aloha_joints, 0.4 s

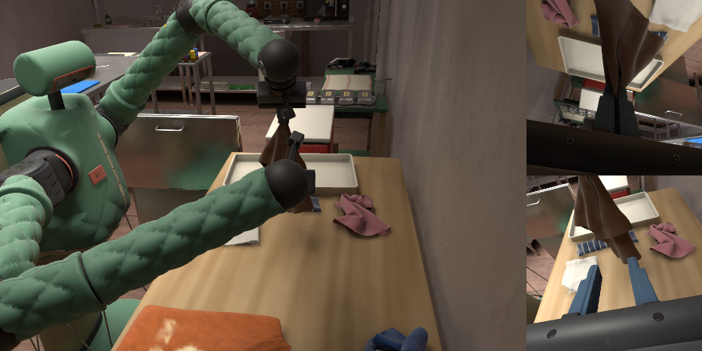R joints 101 67 -86 97 152 -69 -63, 759 -328 305, 0 91 -42, 100 0 0, 33. L joints 135 -5 -119 72 -54 111 -32, 740 -144 379, 0 57 -82, -100 0 0, 3. Torso joints 505. Base. Camera 799 -1165 746, -10 88 -46, 99 9 -4
[2.365, -0.083, -2.074, 1.254, -0.949, 1.933, -0.558, 0.02, 1.766, 1.166, -1.507, 1.687, 2.652, -1.208, -1.108, 0.30, 0.505, 0.000, 0.000, 0.000]

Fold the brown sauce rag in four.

[2.367, -0.074, -2.061, 1.276, -0.990, 1.912, -0.623, 0.05, 1.762, 1.161, -1.505, 1.684, 2.656, -1.215, -1.114, 0.30, 0.505, 0.000, 0.000, 0.000]
